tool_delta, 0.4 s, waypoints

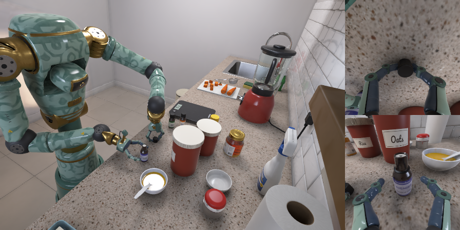R -67 487 487, 93 23 -28, -29 0 -96, 55, tips 0 -33 96, 0 33 97. L -31 512 590, -1 100 0, 89 1 46, 16, tips 0 17 94, 0 -10 92. Camera 520, 5 54 84, 100 -9 0

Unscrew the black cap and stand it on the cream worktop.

R500501493500500500501t500500500i500500500 L500500492500500500539t500517502i500478505
